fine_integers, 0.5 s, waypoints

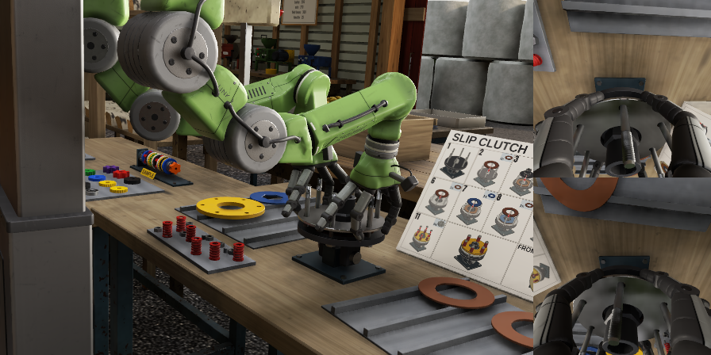R 454 -115 924, 4 18 -98, -99 -13 -7, 50, tips 20 -33 147, 18 33 146, -18 103 128, -18 -104 128. L 436 15 924, 9 -18 -98, 99 14 6, 50, tips 20 33 147, 18 -33 146, -18 -103 129, -18 103 129. Base. Camera -261 -940 1250, 50 84 -22, 87 -50 6
45384,-11459,92404,-22414,19548,1278,5016,2043,-3308,14685,1842,3308,14628,-1842,10319,12822,-1842,-10382,12801,43642,1494,92410,19402,22328,-1130,5043,2016,3301,14721,1842,-3343,14623,-1842,-10300,12883,-1842,10306,12877,0,0,0

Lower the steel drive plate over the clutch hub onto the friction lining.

45473,-12412,92444,-22433,19419,1468,5031,2043,-3412,14686,1842,3306,14616,-1842,10318,12818,-1842,-10302,12846,43582,2428,92458,19405,22209,-1187,5065,2016,3408,14720,1842,-3337,14615,-1842,-10402,12830,-1842,10408,12825,-6,-23,-4
